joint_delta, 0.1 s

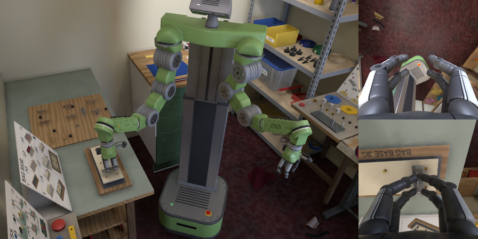R joints 20 11 32 75 107 163 48, 513 -356 907, 0 0 -100, 78 62 0, 5, tips 18 -9 145, 18 12 146, -18 13 147, -18 -11 148. L joints 48 -28 80 64 110 159 -150, 326 471 945, 0 0 -100, 85 -52 0, 40, tips 18 28 147, 18 -28 146, -18 -28 146, -18 28 146. Torso joints 727. Base. Camera 1499 196 2031, -78 -17 -60, -25 97 4

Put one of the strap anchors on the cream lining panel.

R493518469511516484525495t500500500i500495498m500493497r500510496 L500500500500500500500501i500500500m500500500r500500500 B500500500
